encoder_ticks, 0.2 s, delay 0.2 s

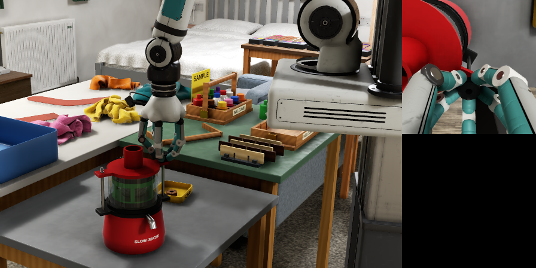R joints 8 32 132 0 16 154, 427 -48 218, 0 0 -100, -95 -30 0, 20, tips 0 -18 146, 18 -6 146, 10 15 146, -11 14 147, -17 -6 146. Torso joints 839. Base. Camera 101 1291 712, 16 -94 -31, -98 -18 3
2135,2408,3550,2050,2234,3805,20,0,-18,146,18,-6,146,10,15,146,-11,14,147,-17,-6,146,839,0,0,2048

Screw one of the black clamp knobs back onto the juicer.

2135,2409,3549,2049,2234,3993,6,0,1,134,-10,3,127,-6,-7,128,6,-10,127,12,2,126,839,0,0,2048
